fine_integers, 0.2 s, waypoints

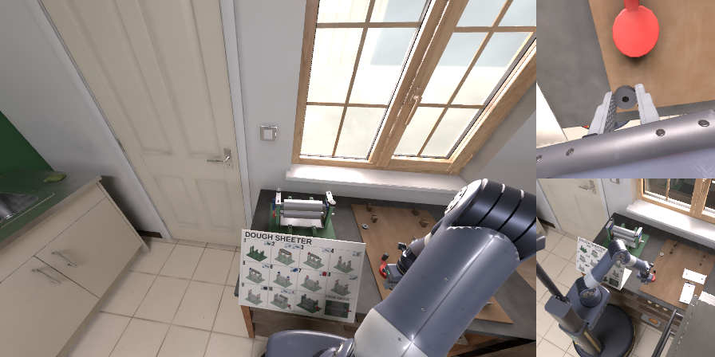R 360 -275 60, 0 1 -100, 11 -99 -1, 29. Base. Camera 27 161 798, 79 8 -61, 10 -99 0
36041,-27547,5980,-31314,-1694,-8,2875,0,0,0

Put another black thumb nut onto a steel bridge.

39883,-26154,9620,-30928,-5303,-2,1832,-4,-4,-2
